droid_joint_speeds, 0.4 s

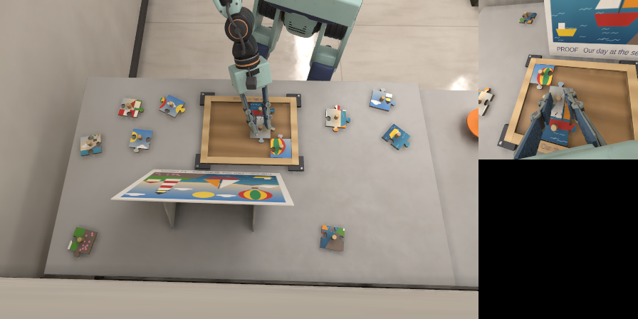R joints 64 57 51 138 -143 14 -115, 431 22 41, 39 38 -84, 70 -72 0, 30. Torso joints 391. Base. Camera 847 142 895, -32 -15 -94, -39 92 -1

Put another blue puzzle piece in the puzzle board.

[-0.01, -0.19, 0.08, 0.06, 0.11, -0.07, 0.06, 0.76, 0.000, 0.000, 0.000, 0.000]
